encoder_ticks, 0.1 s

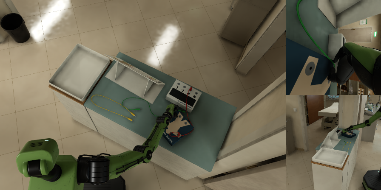R joints 18 36 44 -17 -19, 520 -625 879, 7 -73 -68, 99 10 0, 9, tips 18 30 106, 18 64 108, 6 43 74, -10 40 66. Torso joints 851. Base. Camera -51 -326 2526, 39 -3 -92, 0 -100 3
2248,2461,2550,1860,1832,9,18,30,106,18,64,108,6,43,74,-10,40,66,851,0,0,2048

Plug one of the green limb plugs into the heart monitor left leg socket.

2255,2457,2535,1869,1826,9,18,30,106,18,64,108,6,43,74,-10,40,66,850,0,0,2048
